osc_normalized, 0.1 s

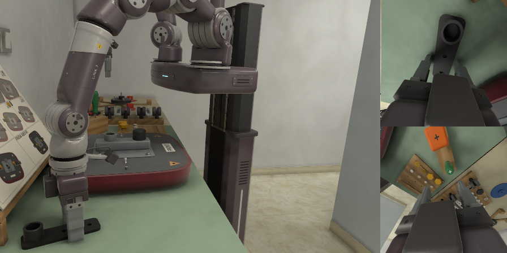R 296 -414 1073, 0 -1 -100, 70 -71 1, 68. L 450 379 813, 0 1 -100, 13 -99 -1, 60. Base. Camera 452 945 1156, -40 -89 -23, -91 40 4

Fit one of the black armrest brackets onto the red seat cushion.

[0.000, 0.000, 0.000, 0.000, 0.000, 0.000, -0.45, -0.002, 0.003, 0.000, 0.000, 0.000, 0.000, 0.58, 0.000, 0.000, 0.000]
